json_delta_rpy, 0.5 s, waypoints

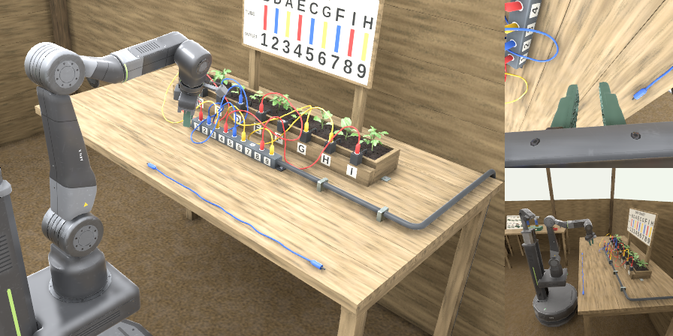R 475 26 143, 16 32 -93, -77 -55 -32, 24. Base. Camera -504 -1163 866, 63 59 -50, 70 -71 4

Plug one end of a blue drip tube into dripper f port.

{"arm": {"position": {"x": -61.8, "y": -13.3, "z": -38.6}, "rotation": {"roll": 17.4, "pitch": 24.3, "yaw": -17.8}}, "base": {"forward": 0.0, "left": -0.1, "turn_left": 0.0}}
